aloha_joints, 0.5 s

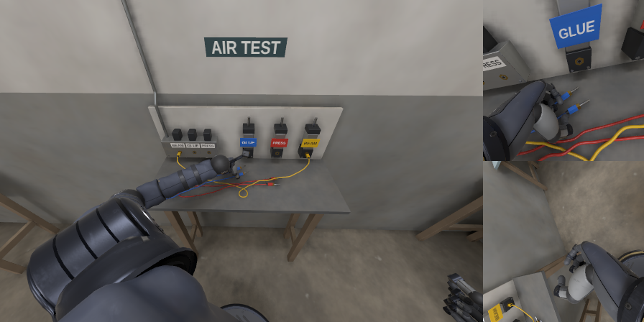R joints -1 28 11 129 44 -82 126, 498 -257 148, 63 74 -25, 27 -51 -82, 13, tips 18 27 107, 18 67 107, 6 43 75, -10 40 66, -21 39 59. L joints 4 53 -13 106 20 -67 88, 532 423 23, 30 -22 -93, -59 -81 0, 12, tips 17 -28 106, 18 -66 108, 6 -43 74, -10 -40 66, -21 -39 60. Torso joints 788. Base. Head 39 42. Camera 115 53 607, 57 47 -67, 63 -77 0
[0.078, 0.927, -0.228, 1.858, 0.343, -1.164, 1.539, 0.13, 0.017, -0.028, 0.106, 0.018, -0.066, 0.108, 0.006, -0.043, 0.074, -0.010, -0.040, 0.066, -0.021, -0.039, 0.060, -0.019, 0.491, 0.184, 2.253, 0.761, -1.430, 2.194, 0.14, 0.018, 0.027, 0.107, 0.018, 0.067, 0.107, 0.006, 0.043, 0.075, -0.010, 0.040, 0.066, -0.021, 0.039, 0.059, 0.788, 0.000, 0.000, 0.000, 0.688, 0.733]

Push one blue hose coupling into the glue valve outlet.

[0.087, 0.910, -0.237, 1.850, 0.321, -1.173, 1.550, 0.13, 0.017, -0.027, 0.106, 0.018, -0.066, 0.108, 0.006, -0.043, 0.074, -0.010, -0.040, 0.066, -0.021, -0.039, 0.060, -0.019, 0.491, 0.185, 2.252, 0.761, -1.430, 2.193, 0.14, 0.018, 0.027, 0.107, 0.018, 0.067, 0.107, 0.006, 0.043, 0.075, -0.010, 0.040, 0.065, -0.021, 0.039, 0.059, 0.788, 0.000, 0.000, 0.000, 0.687, 0.733]
